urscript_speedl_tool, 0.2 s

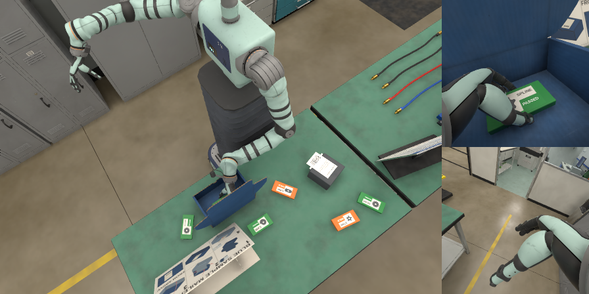R -635 865 736, 31 90 -31, -87 13 -48, 81, tips 13 -10 103, 18 89 104, 3 90 105. L -123 1304 344, -47 82 -32, -56 0 83, 33, tips 13 -9 105, 12 -69 106, 5 -38 53. Base. Camera 1320, -10 90 44, 99 11 0

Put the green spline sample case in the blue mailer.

speedl(in_tool([-0.001, 0.000, 0.000, 0.00, 0.00, 0.00]), a=5) # right
rq_move(0) # right
set_thumb([0.000, 0.000, 0.000]) # right
set_index([0.000, 0.000, 0.000]) # right
set_middle([0.000, 0.000, 0.000]) # right
speedl(in_tool([-0.003, 0.001, 0.004, 0.00, 0.00, 0.00]), a=5) # left
rq_move(151) # left
set_thumb([-0.002, 0.072, 0.005]) # left
set_index([-0.007, -0.069, 0.005]) # left
set_middle([0.000, 0.000, 0.000]) # left
set_base([0.000, 0.000, 0.00])
